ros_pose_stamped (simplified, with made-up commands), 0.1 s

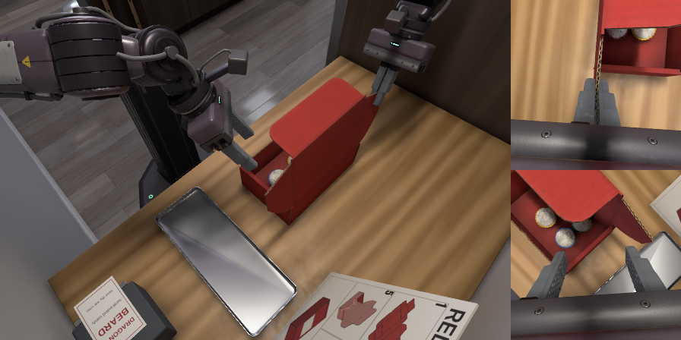R 486 -73 1022, 39 34 -85, 77 -62 11, 64. L 560 216 982, 11 -45 -89, -99 -1 -12, 2. Base. Camera 743 -278 1448, -42 36 -84, 69 72 -4
right_pose: {position: {x: 0.4855, y: -0.0733, z: 1.0217}, orientation: {x: -0.862, y: -0.429, z: -0.261, w: 0.068}}
right_gripper: {position: 0.0643}
left_pose: {position: {x: 0.5596, y: 0.2162, z: 0.9821}, orientation: {x: 0.679, y: -0.694, z: 0.205, w: 0.122}}
left_gripper: {position: 0.0020}
base: {forward: 0.0000, left: 0.0000, turn_left: 0.000}

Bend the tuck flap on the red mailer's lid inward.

right_pose: {position: {x: 0.5135, y: -0.0925, z: 1.0267}, orientation: {x: -0.795, y: -0.548, z: -0.243, w: 0.092}}
left_pose: {position: {x: 0.5598, y: 0.2162, z: 0.9817}, orientation: {x: 0.678, y: -0.694, z: 0.207, w: 0.122}}
left_gripper: {position: 0.0003}
base: {forward: 0.0000, left: -0.0001, turn_left: 0.000}
